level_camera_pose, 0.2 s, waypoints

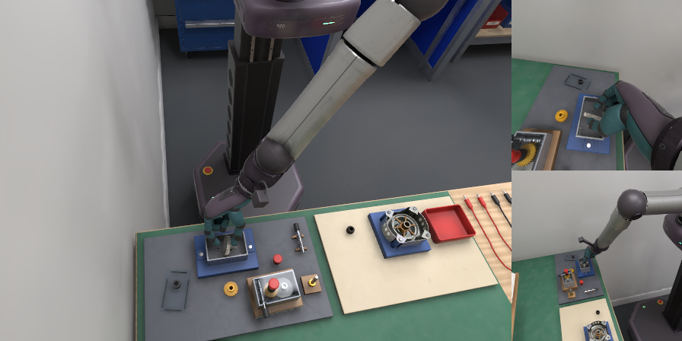R -6 718 279, 11 88 -47, -99 14 3, 12, tips 16 28 124, 15 65 125, 6 44 74, -10 40 66, -21 39 59. Camera 803, 7 83 55, 100 -9 0
R499679320511588453401514503012t500500500i500500500m500500500r500500500l500500500

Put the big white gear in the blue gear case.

R497680320511588453401514503012i499501501l501500500
